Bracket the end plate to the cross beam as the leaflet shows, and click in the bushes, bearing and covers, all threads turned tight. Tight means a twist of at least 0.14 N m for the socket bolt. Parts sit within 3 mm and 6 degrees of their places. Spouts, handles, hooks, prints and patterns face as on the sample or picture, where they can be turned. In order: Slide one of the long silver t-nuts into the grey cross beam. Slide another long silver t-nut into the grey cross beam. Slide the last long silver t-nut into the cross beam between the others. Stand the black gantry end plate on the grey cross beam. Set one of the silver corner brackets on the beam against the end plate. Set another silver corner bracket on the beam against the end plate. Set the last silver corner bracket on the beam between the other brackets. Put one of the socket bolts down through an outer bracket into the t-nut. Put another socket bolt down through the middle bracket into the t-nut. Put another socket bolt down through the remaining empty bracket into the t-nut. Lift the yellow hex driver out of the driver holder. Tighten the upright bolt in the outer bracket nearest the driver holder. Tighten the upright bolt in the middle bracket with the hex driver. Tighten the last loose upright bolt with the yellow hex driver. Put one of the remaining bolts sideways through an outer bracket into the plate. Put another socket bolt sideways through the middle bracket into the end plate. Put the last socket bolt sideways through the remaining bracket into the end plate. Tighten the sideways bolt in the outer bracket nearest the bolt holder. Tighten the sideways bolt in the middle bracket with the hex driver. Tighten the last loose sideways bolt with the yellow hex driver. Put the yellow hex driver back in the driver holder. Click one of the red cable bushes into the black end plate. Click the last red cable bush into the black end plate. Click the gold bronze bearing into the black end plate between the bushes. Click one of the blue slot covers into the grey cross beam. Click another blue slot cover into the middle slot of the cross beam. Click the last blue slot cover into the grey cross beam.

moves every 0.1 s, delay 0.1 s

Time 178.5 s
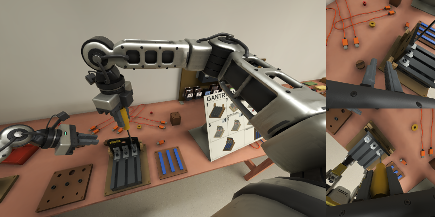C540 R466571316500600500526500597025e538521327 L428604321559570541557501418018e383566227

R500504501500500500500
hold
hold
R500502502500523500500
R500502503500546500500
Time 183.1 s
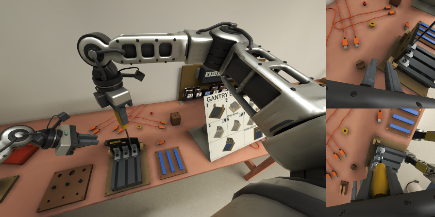C540 R465569316501600499575499434025e536516326 L428605321559570541557501418018e383566227

R491500496500446501500
R491500496500445501500
R491501496500446501500
R491501496501451500500e492502498
R493501497501458500500e493500498
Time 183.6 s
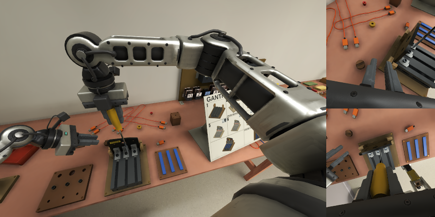C540 R460569314500600499597500525025e531520325 L428605321559570541557501418018e383566227

R495501498500470500500
R497501499500481500500
R498500500500491501500
hold
R500500500500500500500
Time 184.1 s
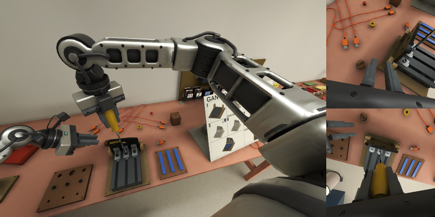C540 R458569313500600500573500568025e529521325 L428605321559570541557501418018e383566227

hold
hold
R500501500
R501502501
R501504501
R500504500
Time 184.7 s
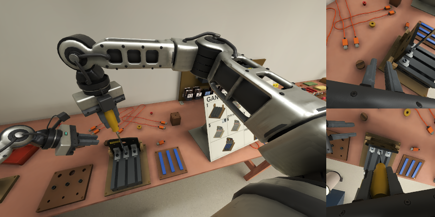C540 R458570313500600500573500568025e529521325 L428605321559570541557501418018e383566227

R500505500
R500505500
R500506500
hold
hold
R500502500
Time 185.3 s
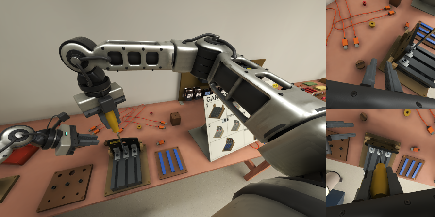C540 R458571314500600500573500568025e529521325 L428605321559570541557501418018e383566227

R500498500
hold
R500498499
R500500499
R499503499
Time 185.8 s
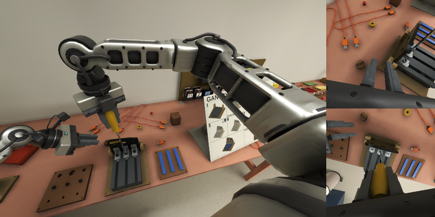C540 R458570313500600500573500568025e529521325 L428605321559570541557501418018e383566227

R499505500
R500505500
R500506500
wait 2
R500502501
R500498501
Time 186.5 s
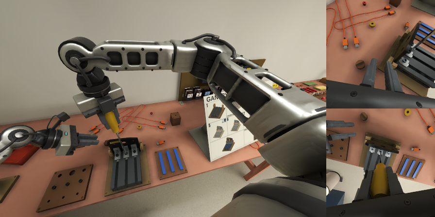C540 R457571313500600500573500568025e528521325 L428605321559570541557501418018e383566227

R500497501
R499498501
R499501501
R500503500
R500505500
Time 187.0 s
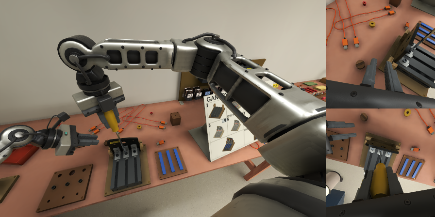C540 R457570314500600500573500568025e529521325 L428605321559570541557501418018e383566227

R500505500
R500503500
R500501500
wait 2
R500501502
R500501503
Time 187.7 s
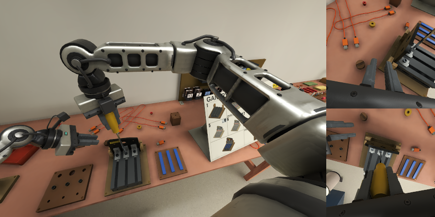C540 R457572314500600500573500568025e529522325 L428605321559570541557501418018e383566227

R500501504
R499501505
hold
hold
hold
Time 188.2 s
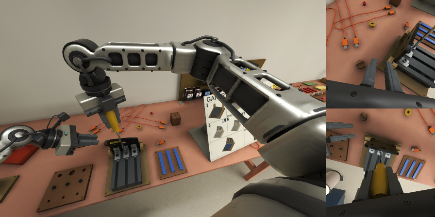C540 R457572315500600498573501568025e528522325 L428605321559570541557501418018e383566227

R500501502502524500500
R500501502502548500500
R500501502502558500500
R500501502502558500500
R500501502502559500500e502492499
